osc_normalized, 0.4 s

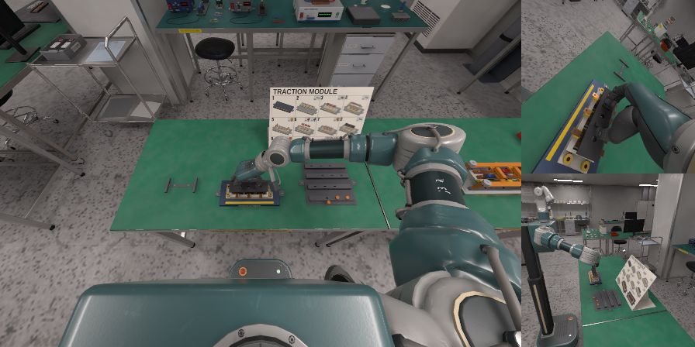R 413 47 83, 1 1 -100, -2 100 1, 51, tips 15 13 125, 24 79 126, 6 79 125, -10 42 57, -22 41 53. Base. Head 0 60. Camera 120 -3 688, 50 0 -87, 0 -100 0

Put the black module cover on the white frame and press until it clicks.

[0.001, -0.007, -0.072, 0.013, 0.014, -0.033, 0.25, 0.000, 0.000, 0.000, 0.000, 0.000, 0.000, 0.000, 0.000, 0.000, 0.000, 0.000, 0.000, 0.000, 0.000, 0.000, 0.000, 0.000, 0.000, 0.000, 0.000]
